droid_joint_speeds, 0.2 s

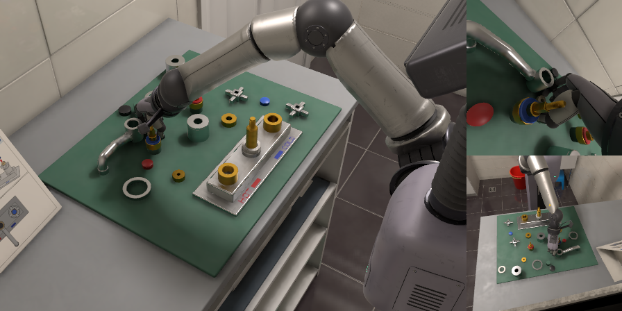R joints 134 6 6 86 -62 -27 77, 619 -192 12, 0 0 -100, 89 -46 0, 7, tips 14 25 90, 15 52 91, 6 37 58, -8 34 52. Torso joints 611. Camera 148 544 815, 26 -66 -71, -93 -37 1

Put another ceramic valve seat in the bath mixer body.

[0.09, 0.05, 0.05, 0.01, 0.05, -0.09, -0.11, 1.00, 0.000, 0.000, 0.000, 0.000, 0.000, 0.000, 0.000, 0.000, -0.008, 0.000, 0.000, -0.008, 0.000]
